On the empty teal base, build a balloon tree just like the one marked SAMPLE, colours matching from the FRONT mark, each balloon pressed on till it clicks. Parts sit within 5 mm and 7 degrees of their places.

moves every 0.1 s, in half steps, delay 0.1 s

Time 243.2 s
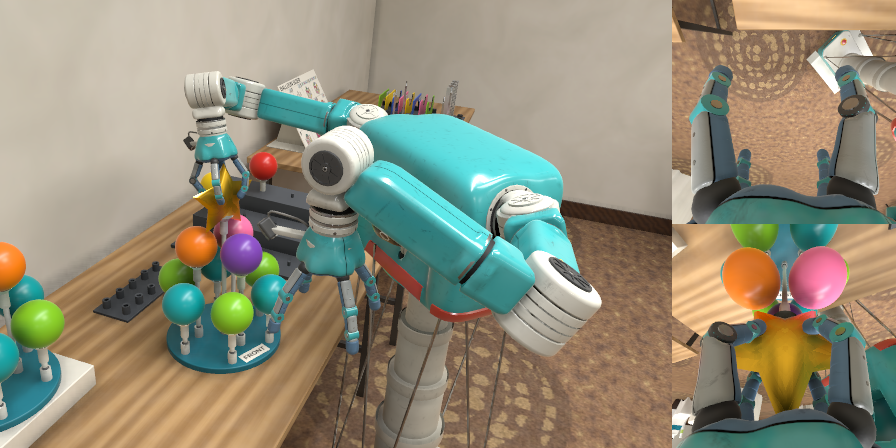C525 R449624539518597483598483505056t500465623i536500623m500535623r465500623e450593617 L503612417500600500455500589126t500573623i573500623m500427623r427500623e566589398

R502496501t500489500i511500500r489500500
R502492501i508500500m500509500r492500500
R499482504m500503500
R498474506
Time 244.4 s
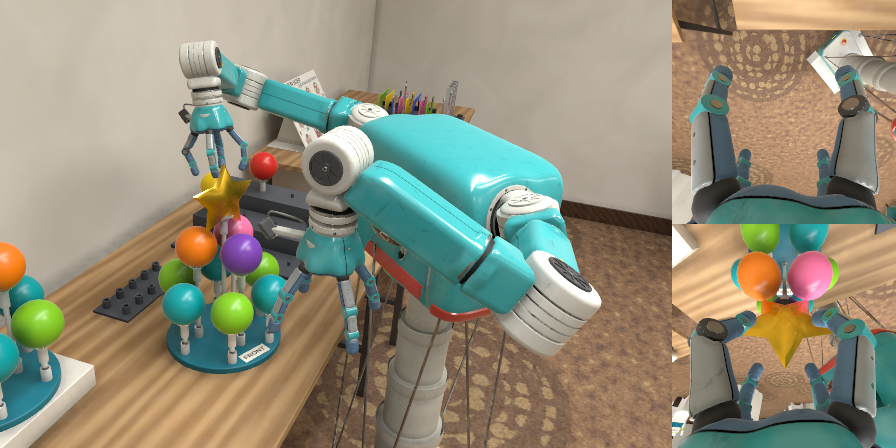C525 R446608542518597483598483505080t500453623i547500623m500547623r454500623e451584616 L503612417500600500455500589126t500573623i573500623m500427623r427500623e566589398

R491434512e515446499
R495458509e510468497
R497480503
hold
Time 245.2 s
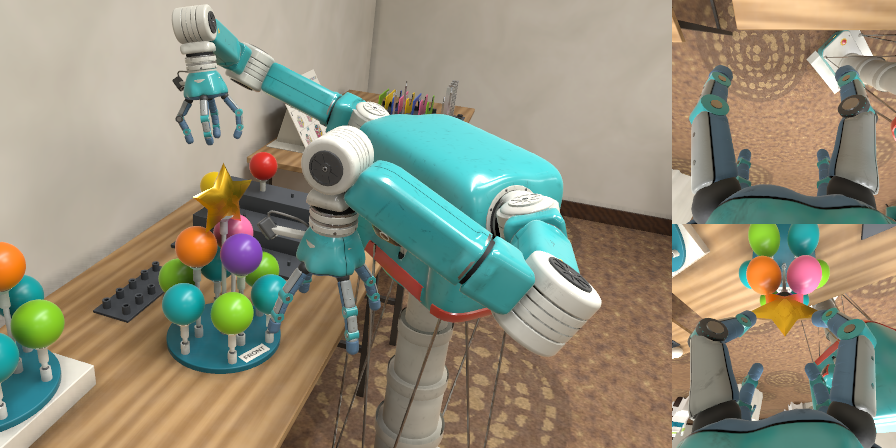C525 R444594544518597484598483505080t500453623i547500623m500547623r454500623e454573615 L503612417500600500455500589126t500573623i573500623m500427623r427500623e566589398

hold
hold
hold
hold
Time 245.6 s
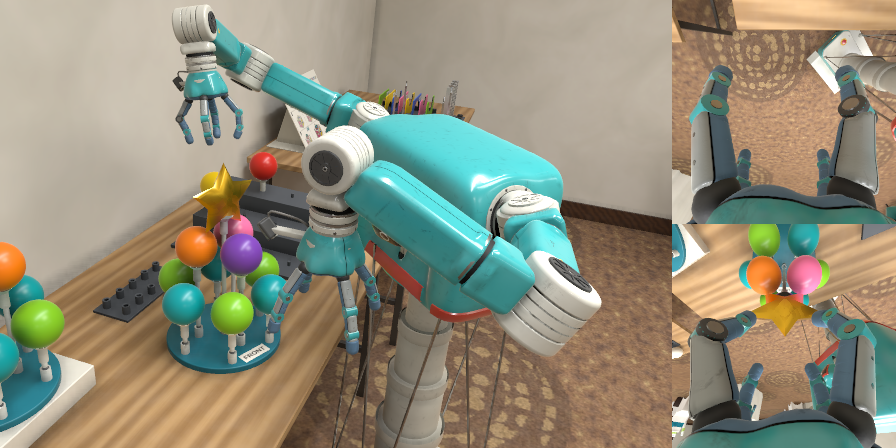C525 R444594544518597484598483505080t500453623i547500623m500547623r454500623e454573615 L503612417500600500455500589126t500573623i573500623m500427623r427500623e566589398

R501496503
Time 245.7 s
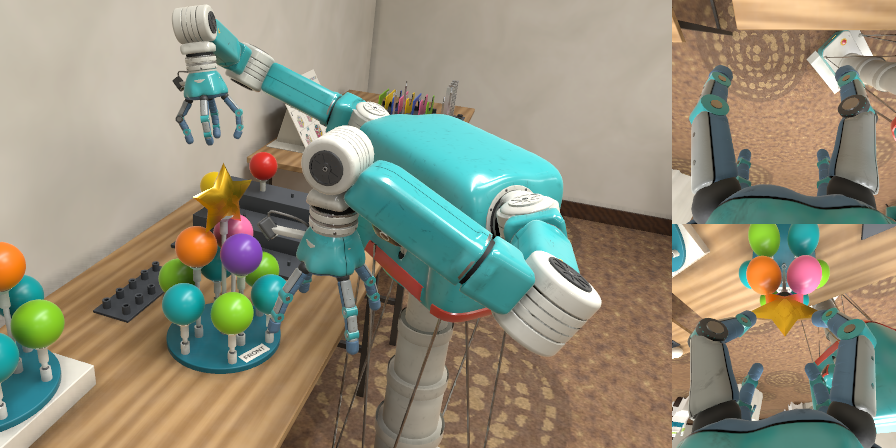C525 R444594544518597484598483505080t500453623i547500623m500547623r454500623e454573615 L503612417500600500455500589126t500573623i573500623m500427623r427500623e566589398

done
